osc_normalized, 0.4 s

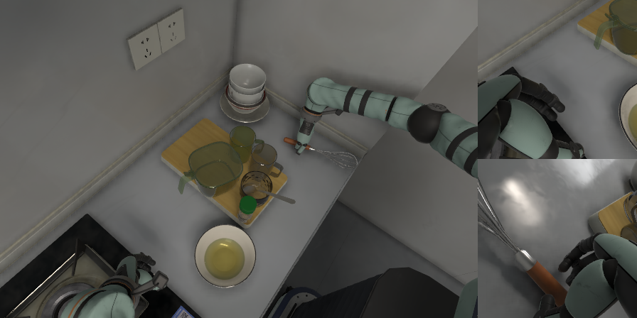R 506 -391 16, 6 -23 -97, -22 95 -24, 20, tips 14 17 90, 14 62 91, 5 37 62. L 551 202 165, -35 -35 -87, -93 21 29, 40, tips 12 -13 105, 18 -66 105, 3 -65 105. Camera 395 221 796, 26 -47 -85, -79 -60 9

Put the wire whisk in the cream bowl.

[0.006, -0.015, -0.061, 0.000, 0.000, 0.000, 0.50, 0.000, 0.000, 0.000, 0.000, 0.000, 0.000, 0.000, 0.000, 0.000, 0.000, 0.000, 0.000, 0.000, 0.000, 0.000, 0.00, 0.000, 0.000, 0.000, 0.000, 0.000, 0.000, 0.000, 0.000, 0.000]
